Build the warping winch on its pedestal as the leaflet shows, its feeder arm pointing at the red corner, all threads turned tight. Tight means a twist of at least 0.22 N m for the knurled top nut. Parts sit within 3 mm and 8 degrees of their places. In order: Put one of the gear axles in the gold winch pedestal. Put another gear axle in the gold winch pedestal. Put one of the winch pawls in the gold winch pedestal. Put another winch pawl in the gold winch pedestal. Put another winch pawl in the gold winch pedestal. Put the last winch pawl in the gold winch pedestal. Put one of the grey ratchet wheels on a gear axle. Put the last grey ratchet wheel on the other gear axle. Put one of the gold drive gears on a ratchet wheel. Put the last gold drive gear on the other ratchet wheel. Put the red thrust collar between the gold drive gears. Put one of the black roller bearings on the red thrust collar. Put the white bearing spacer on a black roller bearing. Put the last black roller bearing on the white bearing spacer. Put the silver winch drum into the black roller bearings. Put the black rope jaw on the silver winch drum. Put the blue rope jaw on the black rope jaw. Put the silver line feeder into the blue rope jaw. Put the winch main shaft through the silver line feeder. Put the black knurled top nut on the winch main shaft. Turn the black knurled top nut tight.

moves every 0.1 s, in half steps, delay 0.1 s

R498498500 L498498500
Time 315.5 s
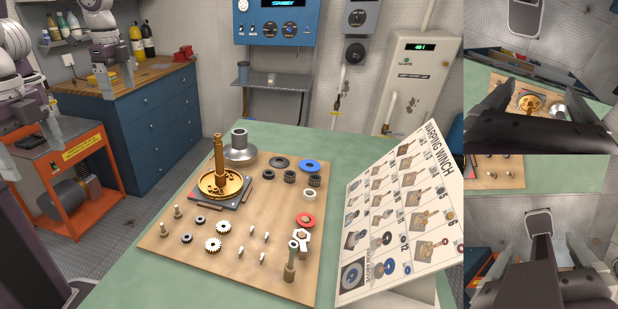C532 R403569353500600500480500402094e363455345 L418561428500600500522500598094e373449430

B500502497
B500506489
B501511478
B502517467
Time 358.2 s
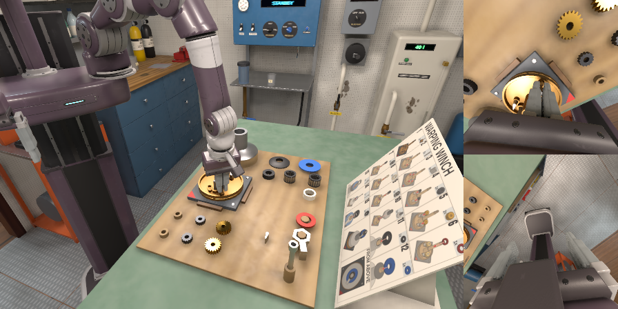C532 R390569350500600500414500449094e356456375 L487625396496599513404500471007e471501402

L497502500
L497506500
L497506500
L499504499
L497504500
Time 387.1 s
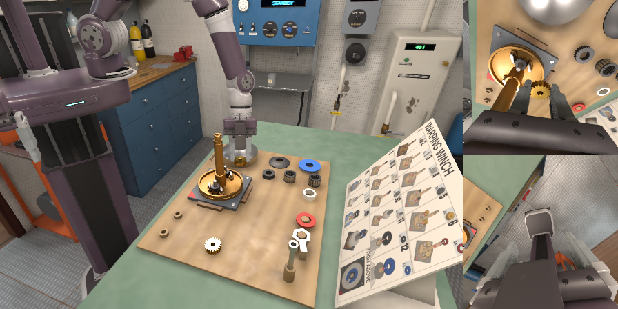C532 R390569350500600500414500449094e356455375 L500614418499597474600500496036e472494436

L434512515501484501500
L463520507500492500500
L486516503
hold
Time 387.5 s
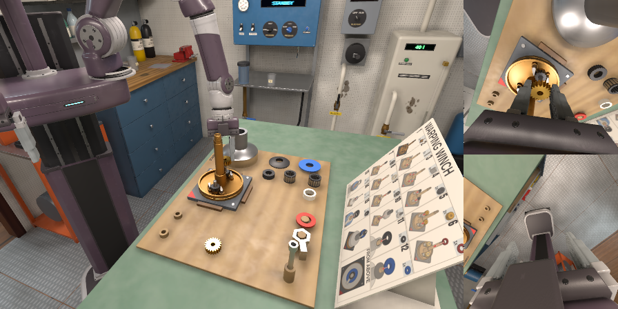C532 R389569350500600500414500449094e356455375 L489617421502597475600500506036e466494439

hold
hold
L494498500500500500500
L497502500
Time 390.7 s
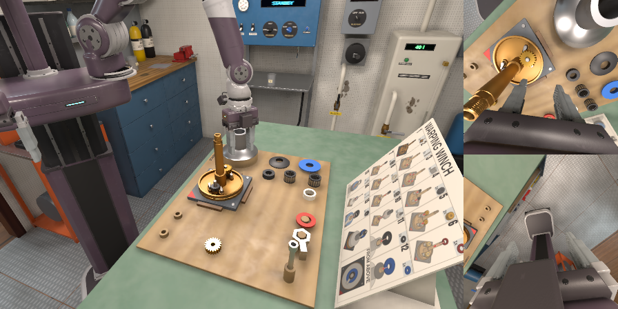C532 R390569350500600500414500449094e356455375 L503606416500600492588504547051e474485430

L492514400514438497500
L472526401507438490500
L458534404502440486500
L454536405498442485500
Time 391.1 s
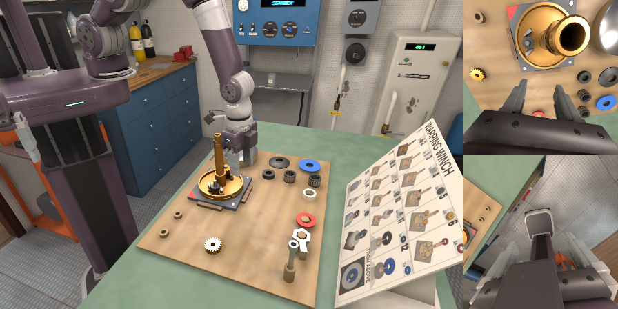C532 R389569350500600500414500449094e356455375 L501609395505600502560495580051e471488412

L451536406495442485500
L450536404494440483500
L451536406492442485500
L451536406491442483500
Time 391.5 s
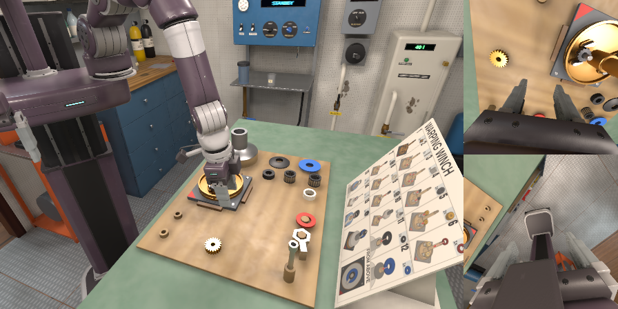C532 R390569350500600500414500449094e356455375 L491618375515599504521492597051e462496396

L451536408490444485500
L454536414490448485500
L468536440491462489500e466550460
L482534470494480495500e485538475
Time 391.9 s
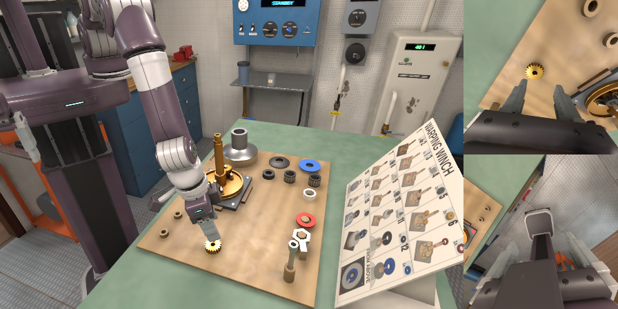C532 R389569350500600500414500449094e356455375 L482626356524597506483498598051e450507384

L493522490
L497508500497498500500
hold
L497498503
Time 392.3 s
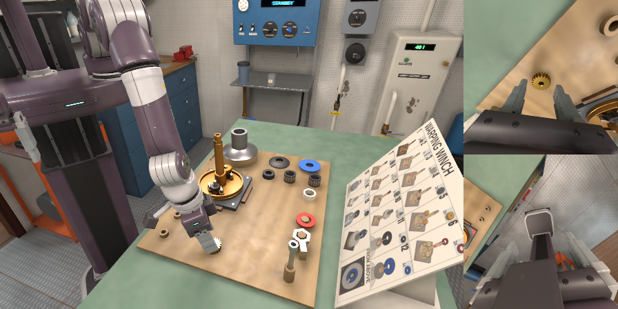C532 R389569350500600500414500449094e356455375 L481630354524597506477500597051e448513380

L497500500
L497512500
L499526501
L499528501
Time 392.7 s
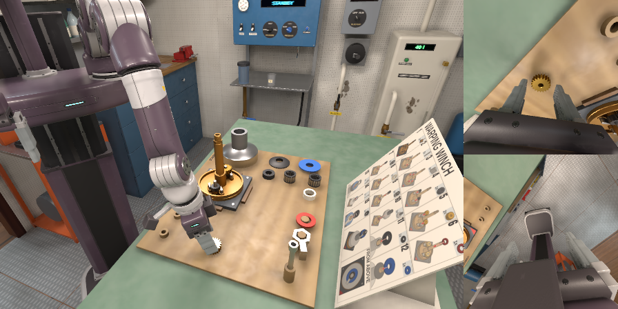C532 R389569350500600500414500449094e356455375 L480631354524597506477500597051e448514380

L499522501
L499512501
L499506501
hold
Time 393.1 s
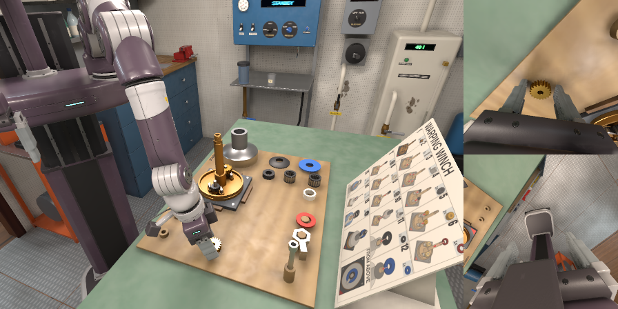C532 R389569350500600500414500449094e356455375 L481636354524597506477500597051e449518380

hold
L497498500500500500460
L497498500500500500460
L499498501500500500460
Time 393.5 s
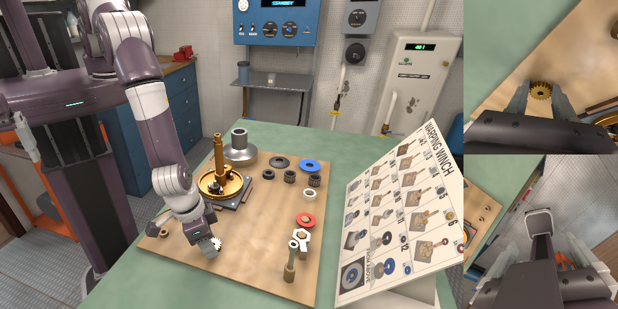C532 R389569350500600500414500449094e356455375 L480636354524597506477500597037e449519380

L497498503500500500490
L497498503500500500490
L499498501500500500490
L499498501
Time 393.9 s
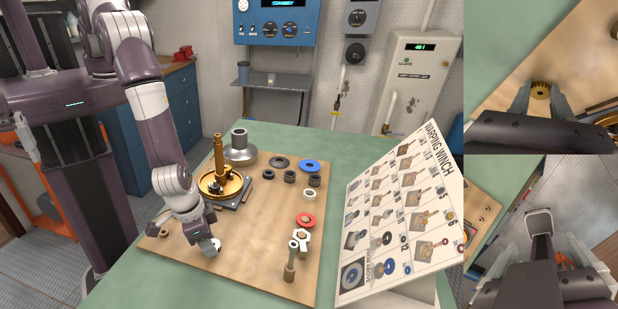C532 R389569350500600500414500449094e356455375 L480636354524597506477500597037e449519380

hold
hold
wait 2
L497476506
L498454517500496500500
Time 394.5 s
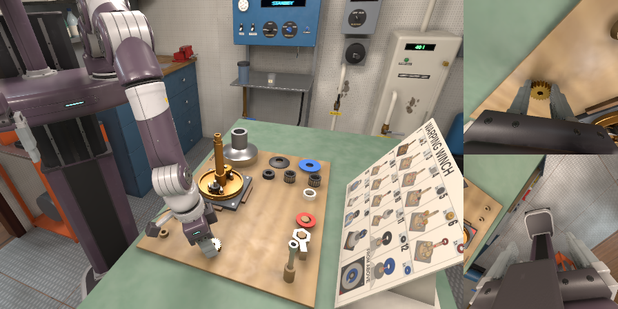C532 R389569350500600500414500449094e356455375 L480636354524597506477500597037e449519380

L500446547500484500500
L497452582500472500500
L497456603500468500500
L497460609501466501500
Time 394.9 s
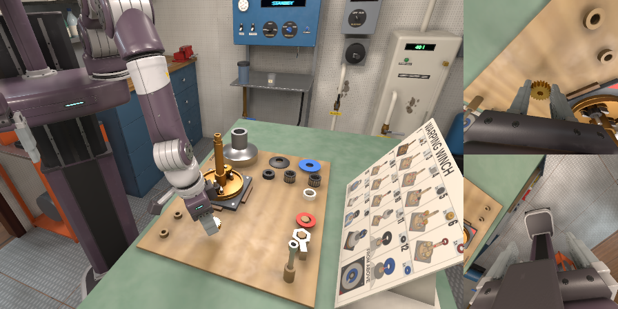C532 R389569350500600500414500449094e356455375 L480626366523597508464501593037e450508385

L498460610501464501500
L500460609503464500500
L498462608503466500500
L497468601503468500500
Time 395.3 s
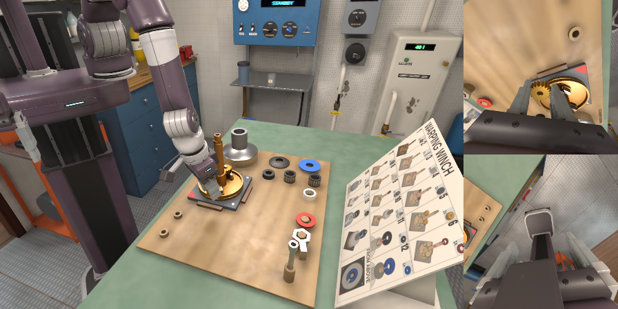C532 R389569350500600500414500449094e356455375 L481618388520597514443500582037e452497397

L497488571503476497500
L497508538503488497500
L498512514501496499500
L497504503500498500500
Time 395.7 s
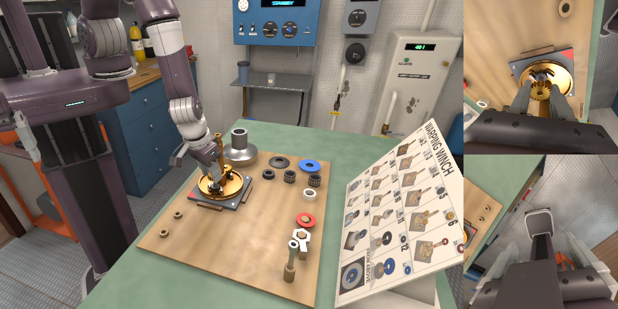C532 R389569350500600500414500449094e356455375 L480617401518597517432500573037e453494405

hold
hold
hold
L499496501
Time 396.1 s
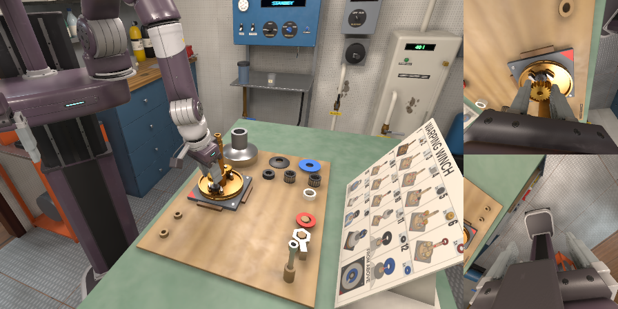C532 R389569350500600500414500449094e356455375 L480617400518597517431500573037e453495405

L499500501
L497504500
L497508500
L497508500
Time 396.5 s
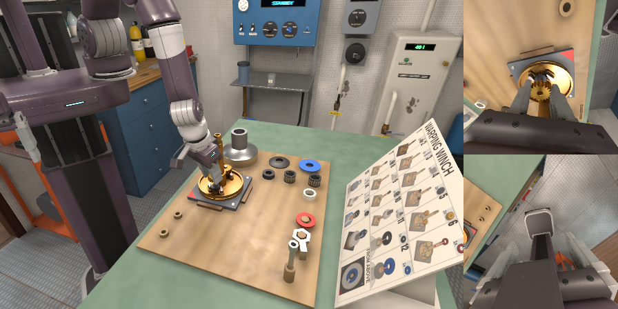C532 R389569350500600500414500449094e356455375 L480618400518597517431500573037e453495405

L497508500
L497508500
L499508501
L499508501
